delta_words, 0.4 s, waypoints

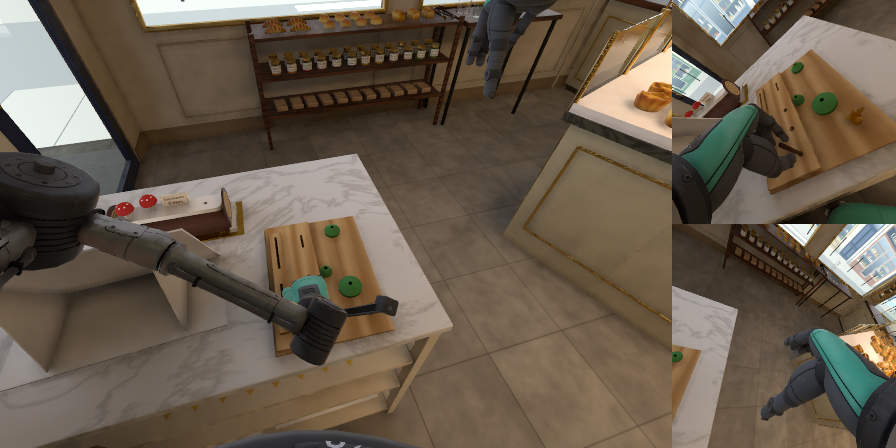R 222 185 485, 0 100 0, 12 0 99, 96, tips 15 -12 123, 21 106 124, 4 106 125, -13 107 122, -28 104 102. L -35 556 275, -1 100 6, 26 6 -96, 10, tips 15 -29 124, 16 -64 125, 6 -44 75, -10 -41 66, -21 -39 59. Base. Camera 626, 0 74 68, 100 0 0

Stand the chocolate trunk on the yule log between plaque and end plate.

R right 0 L right 0 close 8t500493500i500505500m500500500r500500500l500500500 B500500500
